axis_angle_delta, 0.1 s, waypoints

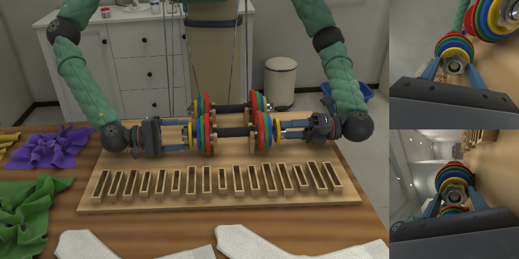R 721 137 76, -28 96 0, 24 7 -97, 64. L 642 408 75, 28 -96 0, -52 -15 -84, 64. Camera 1484 442 613, -79 -29 -54, -30 95 -7

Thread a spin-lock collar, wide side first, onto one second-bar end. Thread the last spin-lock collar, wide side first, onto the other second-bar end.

right position: -0.1 0.0 0.0; rotation: 0.27 -0.96 0.01 14.5
left position: 0.0 0.1 0.0; rotation: -0.30 0.95 -0.01 10.2
